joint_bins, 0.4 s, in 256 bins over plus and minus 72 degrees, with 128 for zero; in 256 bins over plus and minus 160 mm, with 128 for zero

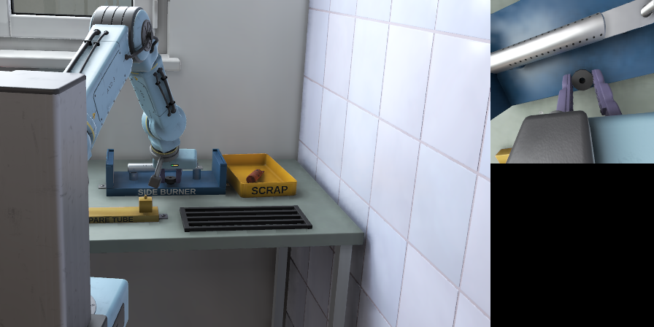R joints 7 56 -2 82 31 18 -52, 755 -79 41, 50 6 -86, 13 -99 1, 27. Torso joints 493. Base. Camera -752 -306 527, 96 2 -28, 3 -100 5

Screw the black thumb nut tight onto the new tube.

128 123 124 122 119 144 125 49 128 128 128 128
